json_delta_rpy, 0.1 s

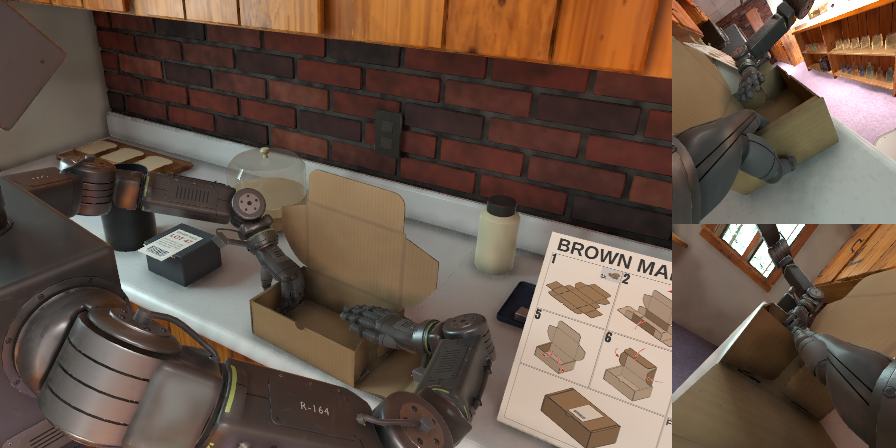R 546 -113 915, -6 47 -88, 3 88 47, 23, tips 37 90 62, 23 121 81, 4 129 86, -15 122 81, -34 103 71. L 523 104 925, -20 -13 -97, -12 99 -11, 5, tips 14 -31 103, 17 -48 104, 4 -50 104, -10 -51 101, -23 -52 91. Base. Camera -91 -614 1589, 65 60 -46, 68 -74 0

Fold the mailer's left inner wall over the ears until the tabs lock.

{"right": {"grip": 0.33}, "left": {"grip": 0.05, "thumb": {"thumb_x": 0.0, "thumb_y": 4.2, "thumb_z": 0.0}, "index": {"index_x": 0.0, "index_y": -1.9, "index_z": 0.0}, "middle": {"middle_x": 1.0, "middle_y": -0.9, "middle_z": 0.0}, "little": {"little_x": -0.4, "little_y": -1.8, "little_z": 0.3}}}
